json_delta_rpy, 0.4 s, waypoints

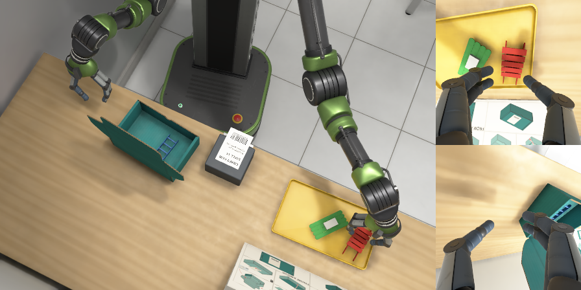R 458 -288 93, 37 28 -89, -19 96 22, 48, tips 0 -33 145, 12 31 146, -12 32 147. L 684 590 72, 14 -12 -98, 37 93 -6, 50, tips 0 34 145, 12 -33 146, -12 -33 146. Base. Camera 994 202 1489, -32 -6 -95, -23 97 2

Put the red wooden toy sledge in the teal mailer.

{"right": {"position": {"x": -0.4, "y": -0.3, "z": 0.0}, "thumb": {"thumb_x": 0.0, "thumb_y": 0.4, "thumb_z": 0.0}, "index": {"index_x": 0.0, "index_y": 0.9, "index_z": 0.0}, "middle": {"middle_x": 0.0, "middle_y": 0.3, "middle_z": -0.1}}, "left": {"position": {"x": 4.5, "y": 5.5, "z": -1.2}, "rotation": {"roll": 0.4, "pitch": -0.1, "yaw": 0.0}, "index": {"index_x": 0.0, "index_y": -0.1, "index_z": -0.1}, "middle": {"middle_x": 0.0, "middle_y": -0.1, "middle_z": -0.1}}, "base": {"forward": 0.0, "left": -0.1, "turn_left": 0.0}}
